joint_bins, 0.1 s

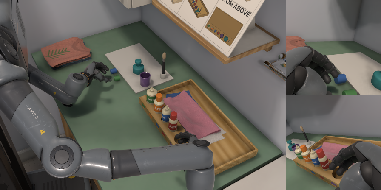R joints 23 53 -16 65 117 -81 -26, 527 -326 143, -42 67 -61, 85 52 0, 53, tips 17 12 124, 27 81 125, 6 81 125, -13 40 67. L joints -19 11 -45 94 -69 -88 161, 400 191 53, 73 19 -66, 9 -98 -18, 38, tips 16 -19 124, 26 -74 125, 6 -74 125, -13 -40 66. Torso joints 743. Camera 260 -930 991, 19 70 -69, 96 -27 -1

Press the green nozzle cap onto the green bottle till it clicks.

128 128 128 128 128 128 128 140 128 128 128 128 128 128 128 128 128 128 128 128 128 128 128 128 128 128 128 102 128 128 128 128 128 128 128 128 128 128 128 128 128
